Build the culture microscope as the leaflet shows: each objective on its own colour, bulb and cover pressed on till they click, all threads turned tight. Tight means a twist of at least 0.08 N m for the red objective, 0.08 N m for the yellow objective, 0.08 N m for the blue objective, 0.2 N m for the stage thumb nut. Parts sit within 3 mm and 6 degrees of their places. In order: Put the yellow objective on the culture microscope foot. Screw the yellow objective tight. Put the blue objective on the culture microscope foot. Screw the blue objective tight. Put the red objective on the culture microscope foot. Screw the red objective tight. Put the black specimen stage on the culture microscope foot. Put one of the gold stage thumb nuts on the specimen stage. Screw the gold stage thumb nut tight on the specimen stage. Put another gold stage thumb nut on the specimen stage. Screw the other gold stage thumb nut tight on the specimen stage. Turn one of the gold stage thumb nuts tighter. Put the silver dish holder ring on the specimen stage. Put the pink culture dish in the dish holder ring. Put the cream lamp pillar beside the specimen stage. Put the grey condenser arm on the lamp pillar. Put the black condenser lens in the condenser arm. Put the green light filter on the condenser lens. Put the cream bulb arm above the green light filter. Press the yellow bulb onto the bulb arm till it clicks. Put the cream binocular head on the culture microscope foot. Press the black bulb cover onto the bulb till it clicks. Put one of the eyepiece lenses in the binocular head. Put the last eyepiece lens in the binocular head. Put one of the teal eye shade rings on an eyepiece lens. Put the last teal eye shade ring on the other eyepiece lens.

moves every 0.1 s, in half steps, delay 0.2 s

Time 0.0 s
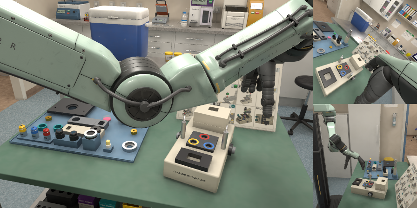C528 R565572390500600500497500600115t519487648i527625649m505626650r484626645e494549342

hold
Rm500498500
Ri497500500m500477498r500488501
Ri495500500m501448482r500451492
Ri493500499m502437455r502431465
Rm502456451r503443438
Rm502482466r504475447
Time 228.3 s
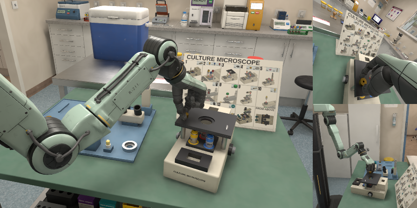C528 R525604426502600501579498561004t508540648i531571650m508553584r487549575e445587354

Rt510507498
Rt505500500i497501500
Rt503497500i499503500
Rt501496500i499505500
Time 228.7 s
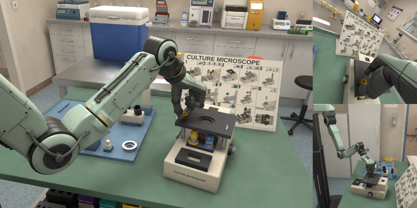C528 R525604426502600501579498561009t519536649i522574650m508553584r487549575e445587354

Rt497497499i502503499
Rt490500499i509500499
Rt484505500i514495500
Rt484508500i514492500
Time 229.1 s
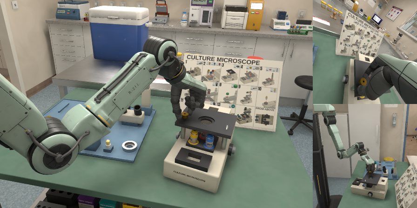C528 R525604426502600501580498561015t520532648i521579650m508553584r487549575e445587354

Rt491509500i508492500
Rt500509499i501492499
Rt506509500i496492499
Rt507508499i495492498
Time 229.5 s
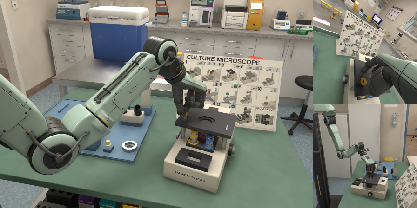C528 R525604426502600501580498561004t502539648i538571650m508553584r487549575e445587354

Rt507504500i496495499
R500502500t508503499i496496498
Rt509502499i495497498
Rt510502499i494497498
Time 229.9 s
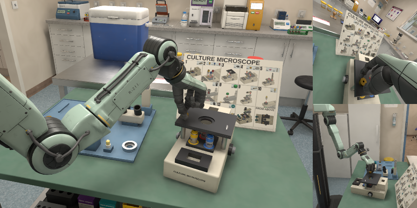C528 R525604426502600501580498561000t505543648i535568650m508553584r487549575e445587354

Rt511503499i493497498
Rt512504499i493496498
Rt512505499i493495498
Rt511507498i495494498
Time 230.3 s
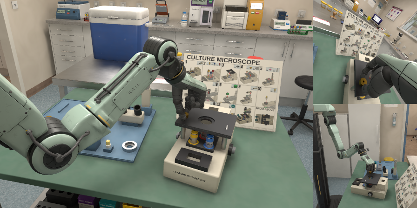C528 R525604426502600501579498561005t510538648i530572650m508553584r487549575e445587354

hold
Rt503498500i498502500
Rt502496500i499505500
Rt499496500i500504500
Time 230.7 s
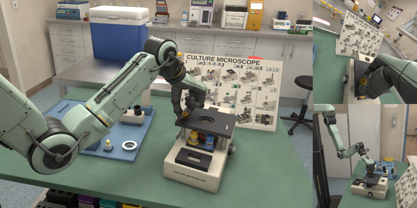C528 R525605426502600501579498561009t520536648i522574650m508553584r487549575e445587354

Rt493498500i506502500
Rt486503500i513497500
Rt483508500i515493500
Rt488509499i511491499
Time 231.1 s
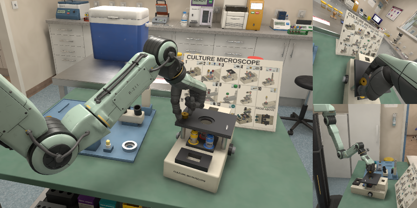C528 R525605426502600501580498561015t519532649i523579650m508553584r487549575e445587354

Rt496509499i503492499
Rt504508499i497492498
Rt507508499i495492498
Rt507505500i496495499
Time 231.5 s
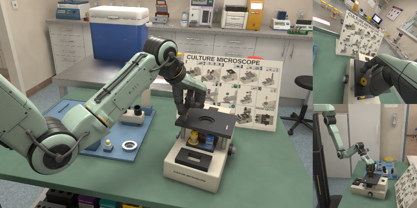C528 R525605426502600501580498561002t502541648i538570649m508553584r487549575e445587354

Rt507504500i496496499
Rt508503500i495496499
Rt509502499i494497498
Rt511502499i494497498
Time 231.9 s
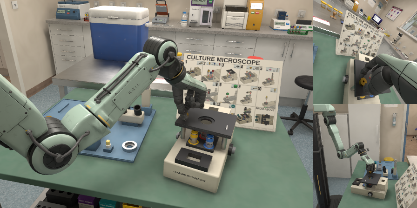C528 R525604426502600501580498561000t505543648i534568650m508553584r487549575e445587354

Rt512503499i493497498
Rt512505499i493496498
Rt511506498i494494498
Rt509507498
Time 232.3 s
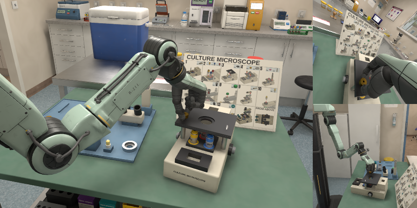C528 R525605426502600501579498561007t513537648i527573650m508553584r487549575e445587354

Rt505499500i498501500
Rt503497500i499504500
Rt501496499i499505499
Rt495497499i503503499
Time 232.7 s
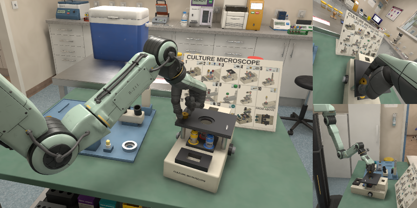C528 R525605426502600501579498561011t521535649i521576650m508553584r487549575e445587354

Rt488501500i510499500
Rt483506500i515494500
Rt485509500i514491500
Rt493509500i507492500
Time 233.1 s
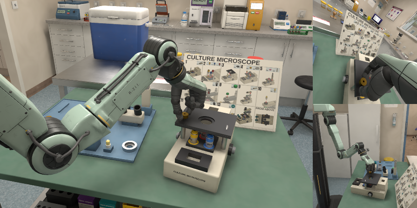C528 R525605426502600501580498561014t512533648i528578650m508553584r487549575e445587354

Rt501508500i499492499
Rt507508499i495492498
Rt508505500i495494499
Rt507504500
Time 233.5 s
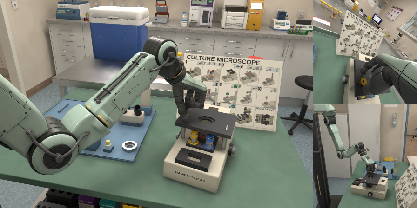C528 R525605426502600501580498561000t503543648i537568649m508553584r487549575e445587354

Rt508503500i496496499
Rt509503499i495497498
Rt510502499i493497498
Rt511503498i493497497
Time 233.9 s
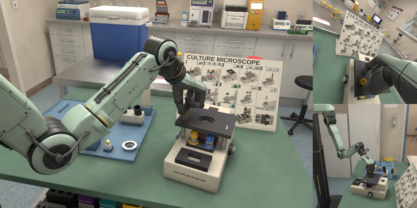C528 R525604426502600501579498561000t506542648i534569650m508553584r487549575e445587354

Rt512504498i493496497
Rt512506498i494495497
Rt510507498i495494498
Rt505500500i496501500
